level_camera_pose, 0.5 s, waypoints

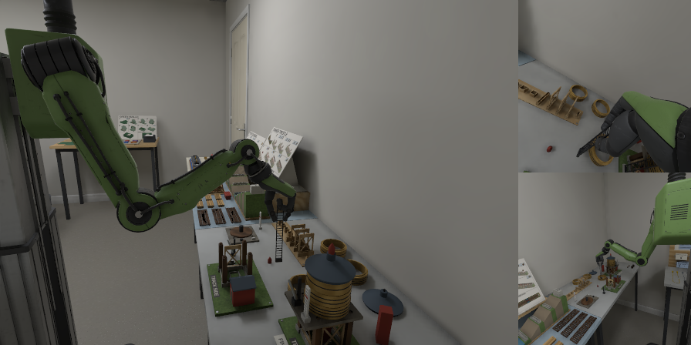R 70 332 752, 2 100 1, 99 -2 12, 7, tips 15 31 124, 15 61 125, 6 44 66, -10 38 58. Base. Camera 524, 1 26 97, 100 -3 0
R518583438502600501599498512007t500500500i500500500m500500500r500500500 B500500500

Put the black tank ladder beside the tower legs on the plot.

R518583438502600501599498512000t500508498i501493498r500500501 B500500606
